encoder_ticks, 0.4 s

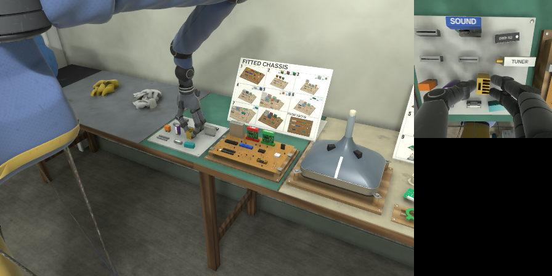R joints 88 5 -127 86 -53 0 -105, 720 78 808, -1 -1 -100, 12 -99 1, 26, tips 0 -24 176, 15 25 178, -15 24 178. Torso joints 864. Base. Camera -98 -829 1520, 60 60 -53, 67 -74 -6
3047,2099,605,3025,1440,2051,857,26,0,-24,176,15,25,178,-15,24,178,864,0,0,2048

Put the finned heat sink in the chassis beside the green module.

3051,2102,607,3031,1437,2051,859,7,0,-4,169,15,10,173,-15,8,173,864,0,0,2048
